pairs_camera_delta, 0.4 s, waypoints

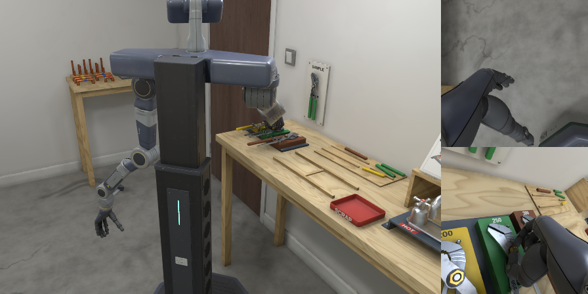R 268 -83 1939, 3 91 40, 94 11 -32, 3, tips 17 34 106, 18 58 108, 7 45 62, -10 42 56, -22 42 51. L -506 399 1832, 42 89 16, 79 -28 -55, 96, tips 15 12 123, 21 -106 124, 4 -106 125, -13 -107 122, -28 -104 102. Base. Camera 1612, 0 -91 -41

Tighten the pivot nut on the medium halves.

R: rotation rx=-0.5 ry=+4.2 rz=+1.7 grip=+5 thumb thumb_x=+0 thumb_y=-4 thumb_z=+1 index index_x=-1 index_y=+4 index_z=+0 middle middle_x=+0 middle_y=+0 middle_z=+0 ring ring_x=+0 ring_y=-1 ring_z=+0 little little_x=+1 little_y=-1 little_z=+1 | L: position x=+0 y=-1 z=+0 | base forward=+0 left=+0 turn_left=+0.0
